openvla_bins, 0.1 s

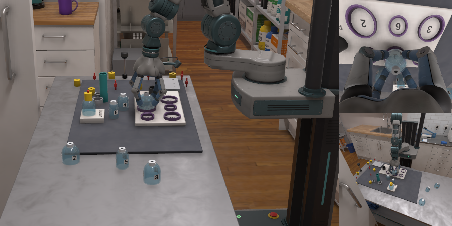R -80 -49 1917, -10 93 35, -59 23 -78, 51, tips 0 -34 157, 35 0 157, 0 35 157, -35 0 157. Camera 743, 2 -93 -38

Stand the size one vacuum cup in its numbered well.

128 129 129 128 128 128 59 128 124 130 134 128 130 128 135 130 120 128 130
